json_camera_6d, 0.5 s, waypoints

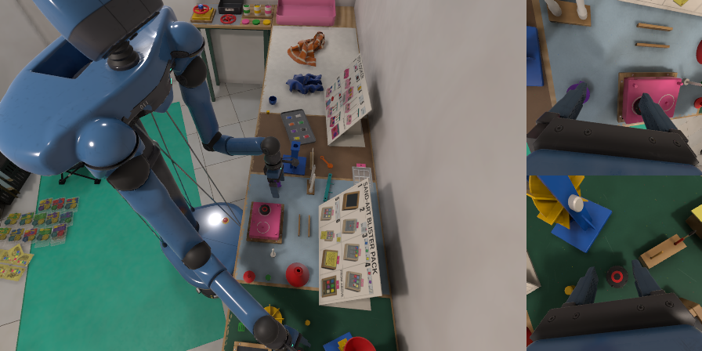R 128 600 966, 53 66 53, -46 75 -47, 62. L 67 49 1262, 17 73 67, -26 69 -68, 94. Base. Camera 1191, -3 -55 -84
{"right": {"position": [0.128, 0.600, 0.966], "rotation": [0.711, -0.010, -0.703, -0.459, 0.751, -0.474], "gripper": 0.062}, "left": {"position": [0.067, 0.049, 1.262], "rotation": [0.949, 0.059, -0.310, -0.264, 0.685, -0.679], "gripper": 0.094}, "base": [0.000, 0.000, 0.000]}

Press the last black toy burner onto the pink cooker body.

{"right": {"position": [0.129, 0.618, 0.992], "rotation": [0.712, -0.011, -0.702, -0.457, 0.752, -0.475], "gripper": 0.062}, "left": {"position": [0.067, 0.049, 1.262], "rotation": [0.949, 0.058, -0.310, -0.264, 0.686, -0.678], "gripper": 0.094}, "base": [0.000, 0.000, 0.000]}
